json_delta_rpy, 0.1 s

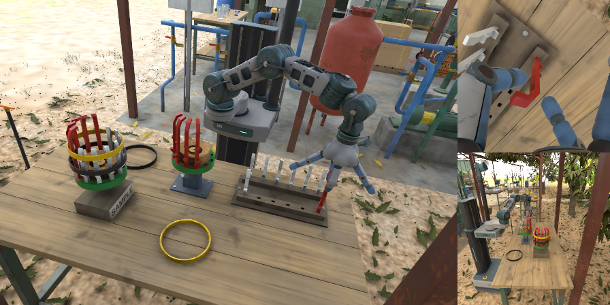R 428 452 163, 0 -1 -100, 100 -4 0, 33, tips 0 -25 158, 124 0 138, 0 27 158, -124 0 138. Base. Camera 1211 314 714, -80 -21 -56, -32 94 10

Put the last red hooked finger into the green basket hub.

{"arm": {"grip": 0.14, "thumb": {"thumb_x": 0.0, "thumb_y": 1.8, "thumb_z": 0.0}, "middle": {"middle_x": 0.0, "middle_y": -1.7, "middle_z": 0.0}}}
